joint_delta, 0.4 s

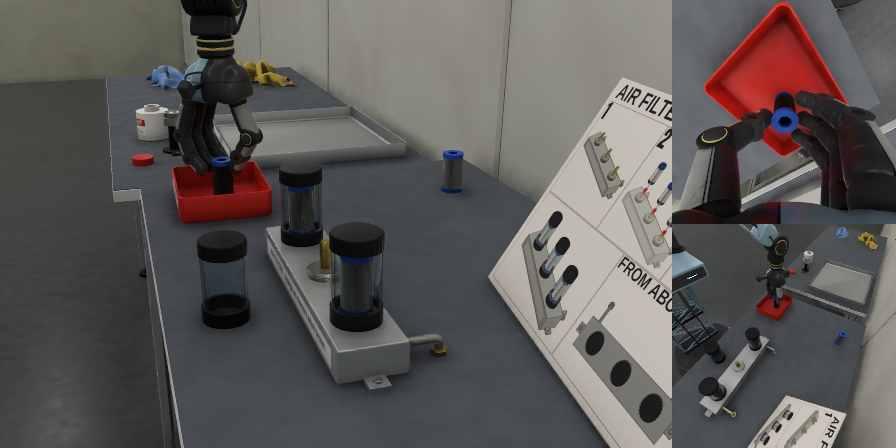R joints -5 44 47 109 -43 47 -74, 547 402 73, 0 1 -100, -86 51 0, 31, tips 0 -27 176, 30 22 177, 0 27 179, -30 23 177. Torso joints 512. Camera 655 -829 425, 6 93 -36, 100 -7 0

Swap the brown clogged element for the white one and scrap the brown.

R500500500500500499501498t500500500i500501500m500501500r500500501
